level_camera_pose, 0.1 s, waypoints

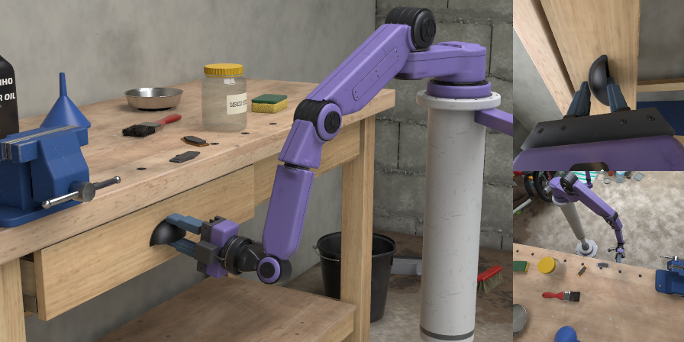R -156 496 1497, -84 -17 52, -15 99 9, 33. Camera 1266, 0 25 97, 100 1 0
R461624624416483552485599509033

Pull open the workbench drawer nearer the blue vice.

R479623613416483552485598509000
